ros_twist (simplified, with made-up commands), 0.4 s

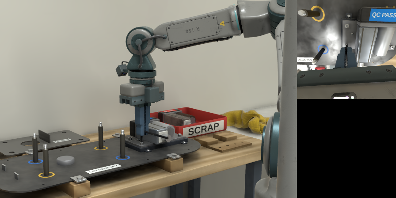R 542 36 886, 0 0 -100, 24 -97 -1, 4. Camera -496 608 1192, 85 -49 -19, -49 -87 0

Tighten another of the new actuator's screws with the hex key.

twist: {linear: {x: -0.002, y: 0.000, z: 0.000}, angular: {x: 0.00, y: 0.00, z: 0.00}}
gripper: {position: 0.019}
